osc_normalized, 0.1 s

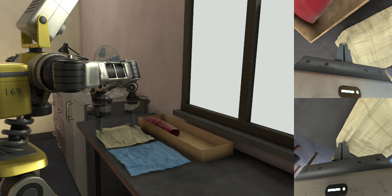R 375 120 33, 0 0 -100, 46 -89 0, 2. L 551 67 31, 0 0 -100, -88 -47 0, 2. Base. Camera -297 -887 414, 70 69 -18, 71 -71 1

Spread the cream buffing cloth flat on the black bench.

[0.007, 0.027, -0.023, 0.000, 0.000, 0.000, 0.99, 0.008, 0.025, -0.023, 0.000, 0.000, 0.000, 0.98, 0.000, 0.000, 0.000]
